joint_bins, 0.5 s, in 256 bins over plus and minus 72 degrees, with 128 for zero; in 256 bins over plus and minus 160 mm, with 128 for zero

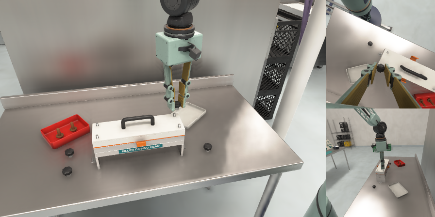R joints 46 21 117 -1 42 -151, 462 -445 1041, -1 0 -100, 96 28 -1, 30. Torso joints 80. Base. Camera 674 233 1505, -19 -80 -57, -97 23 1

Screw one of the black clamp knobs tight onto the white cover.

127 130 128 128 127 123 0 128 128 128 128
